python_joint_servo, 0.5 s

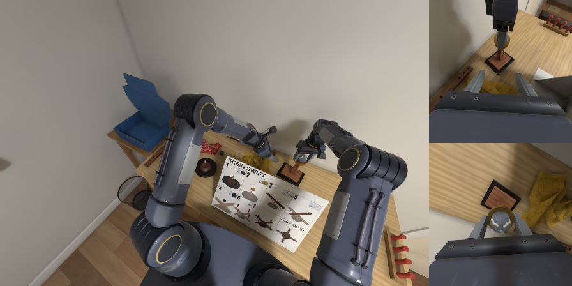R joints -5 63 -13 51 -10 66 -17, 649 -219 915, 0 0 -100, -34 94 0, 58. L joints -15 54 -3 86 53 27 78, 587 -69 961, 28 -68 -68, -92 -38 0, 70. Torso joints 561. Base. Camera 47 30 1572, 61 25 -75, 39 -92 0
right.servo_j([-0.081, 1.095, -0.220, 0.896, -0.169, 1.152, -0.300])
right.gripper.move(0.058)
left.servo_j([-0.269, 0.941, -0.046, 1.501, 0.933, 0.466, 1.357])
left.gripper.move(0.070)
torso.move(0.561)
base.move(0.000, 0.000, 0.000)

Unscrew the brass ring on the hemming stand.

right.servo_j([-0.001, 1.085, -0.023, 0.899, -0.362, 1.176, -1.273])
right.gripper.move(0.048)
